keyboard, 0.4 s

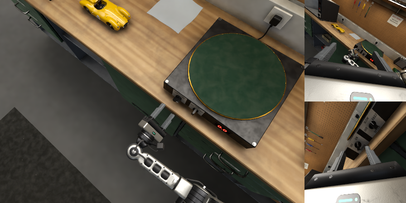R 40 724 190, 63 0 78, 56 69 -46, 60. L -144 441 -181, 16 14 98, 97 -21 -13, 110. Camera 1653, -3 95 31, 100 3 0

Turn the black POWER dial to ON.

R> a2 r1 s4
